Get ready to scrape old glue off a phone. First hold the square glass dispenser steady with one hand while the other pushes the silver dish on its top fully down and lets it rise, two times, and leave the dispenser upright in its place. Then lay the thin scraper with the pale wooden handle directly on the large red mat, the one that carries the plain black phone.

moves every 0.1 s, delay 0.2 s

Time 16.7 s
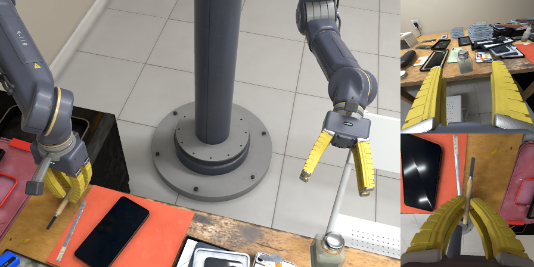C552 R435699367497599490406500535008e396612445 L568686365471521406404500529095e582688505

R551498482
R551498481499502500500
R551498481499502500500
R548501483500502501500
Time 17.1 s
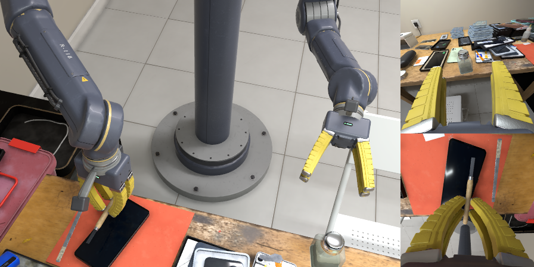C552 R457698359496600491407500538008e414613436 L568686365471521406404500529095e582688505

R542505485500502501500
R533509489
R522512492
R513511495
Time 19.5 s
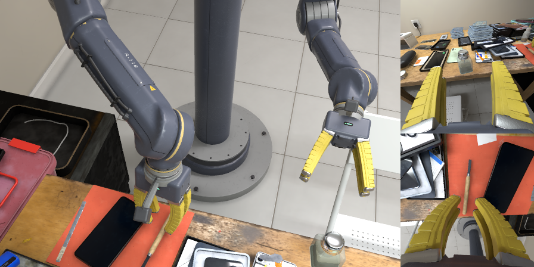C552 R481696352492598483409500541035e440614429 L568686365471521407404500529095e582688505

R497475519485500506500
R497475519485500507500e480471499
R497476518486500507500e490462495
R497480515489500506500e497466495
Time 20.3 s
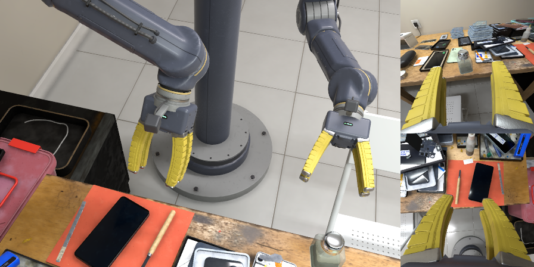C552 R479678366477582448409501541061e421593429 L568686365471521407404500529095e582688505

hold
hold
hold
hold
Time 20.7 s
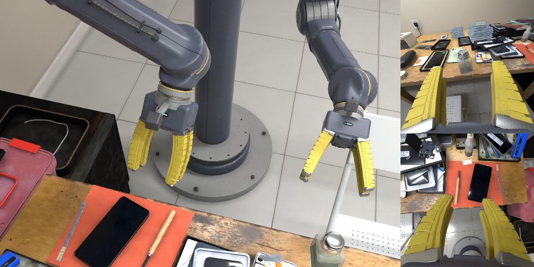C552 R479677366476582448409500541061e421592428 L568686365471521406404500529095e582688505

hold
hold
hold
hold
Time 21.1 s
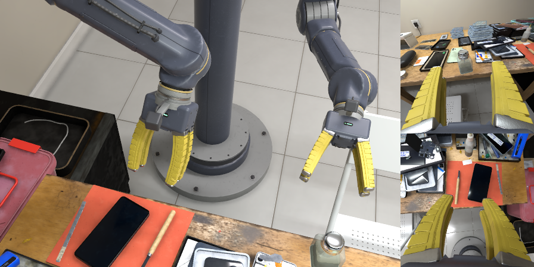C552 R479677366476582448409500541061e421592428 L568686365471521406404500529095e582688505

hold
hold
hold
hold
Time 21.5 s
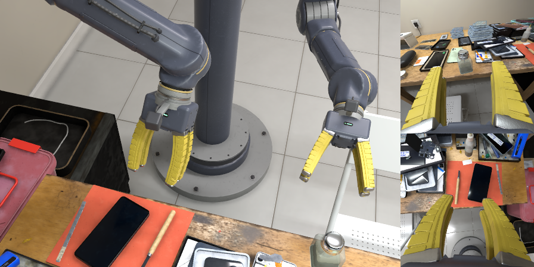C552 R479677366476582448409500541061e421592428 L568686365471521406404500529095e582688505

done
